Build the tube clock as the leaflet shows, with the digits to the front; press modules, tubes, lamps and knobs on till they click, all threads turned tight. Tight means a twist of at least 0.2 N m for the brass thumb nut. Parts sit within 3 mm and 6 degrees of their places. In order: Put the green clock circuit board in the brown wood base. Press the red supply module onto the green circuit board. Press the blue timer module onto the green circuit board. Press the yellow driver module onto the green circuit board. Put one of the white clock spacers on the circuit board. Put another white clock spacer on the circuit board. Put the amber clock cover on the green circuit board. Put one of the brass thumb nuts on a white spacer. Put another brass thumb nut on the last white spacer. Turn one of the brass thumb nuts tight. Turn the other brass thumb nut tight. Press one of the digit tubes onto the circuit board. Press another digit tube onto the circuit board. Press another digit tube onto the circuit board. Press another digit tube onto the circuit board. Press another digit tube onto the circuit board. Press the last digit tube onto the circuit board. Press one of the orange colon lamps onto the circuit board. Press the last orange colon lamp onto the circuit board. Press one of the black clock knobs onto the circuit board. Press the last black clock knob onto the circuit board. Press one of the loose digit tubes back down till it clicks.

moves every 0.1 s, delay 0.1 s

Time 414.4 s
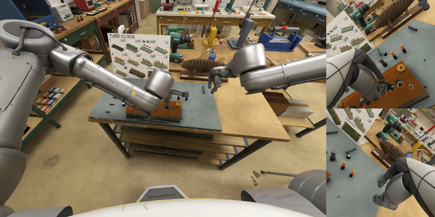C549 R560593364500600500493500600010t515532634i517570635m507547580r489543571e631505293 L505605352502600502491502400004t516464633i517436635m507451568r489453560e415529328 E496550

L499506499t504467485
L499509499t504467485
L499508499t504467485
Lt504467485
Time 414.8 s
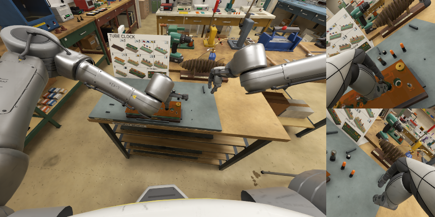C549 R560593364500600500493500600010t515532634i517570635m507547580r489543571e631505293 L505608352502600502491502400004t516464633i517436635m507451568r489453560e415532328 E496550

Lt504467485
Lt504467485
Lt504467485
L499500499t504467485
L499502499t504467485
L499504499t504467485
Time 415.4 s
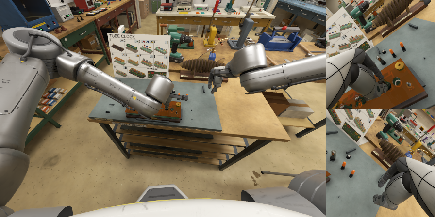C549 R560593364500600500493500600010t515532634i517570635m507547580r489543571e631505293 L505609352502600502491502400004t516464633i517436635m507451568r489453560e415533329 E496550

L499505499t504467485
L499505499t504467485
L499505499t504467485
L499503499t504467485
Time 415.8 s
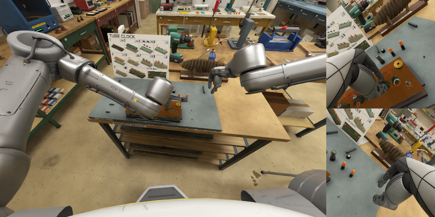C549 R560593364500600500493500600010t515532634i517570635m507547580r489543571e631505293 L505611352502600502491502400004t516464633i517436635m507451568r489453560e415535329 E496550

L499501499t504467485
Lt504467485
Lt504467485
Lt504467485
L499499499t504467485
Lt504467485
Lt504467485
